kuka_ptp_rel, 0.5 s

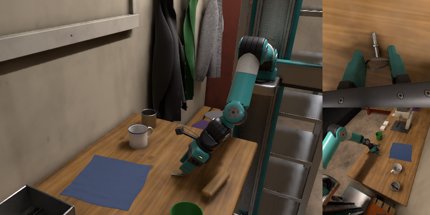R joints 0 67 83 32 14 -124, 785 -243 53, 20 -52 -83, -94 -35 0, 37. Torso joints 826. Camera 1586 52 671, -81 -41 -42, -45 89 2

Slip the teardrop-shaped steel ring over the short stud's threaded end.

PTP_REL {A1 0.73, A2 3.18, A3 -1.72, A4 -0.54, A5 -1.84, A6 -0.22}
GRIP(27.1)
